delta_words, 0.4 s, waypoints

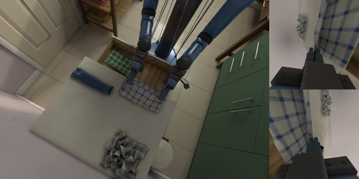R 28 676 253, -33 47 -82, -17 -88 -43, 3. L 209 676 162, -46 47 -75, 24 88 40, 9. Base. Camera 1521, 8 95 30, 100 -8 0

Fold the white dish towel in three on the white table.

R right 12 down 23 away 27 tipnear 3 tipleft 1 open 2 L right 13 down 22 away 26 tipnear 2 tipleft 2 close 3 B500500500
